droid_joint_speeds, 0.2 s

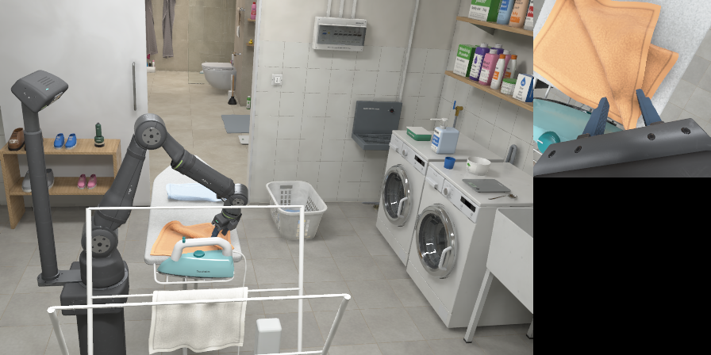R joints -6 30 96 21 70 -134, 448 123 941, -27 30 -91, 76 66 0, 50. Camera 296 -1569 1928, 17 90 -39, 98 -16 7

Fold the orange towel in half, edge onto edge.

[-0.03, -0.32, -0.09, -0.08, 0.27, 0.40, 0.55]
